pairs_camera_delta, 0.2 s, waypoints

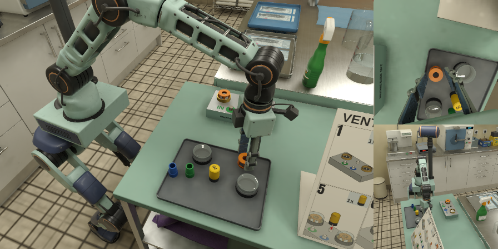R 166 87 702, 3 73 69, 11 68 -72, 52. Base. Camera 1452, -3 -72 -69

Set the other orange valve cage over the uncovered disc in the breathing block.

position x=+0 y=+0 z=+0 grip=-16 | base forward=+0 left=+0 turn_left=+0.0
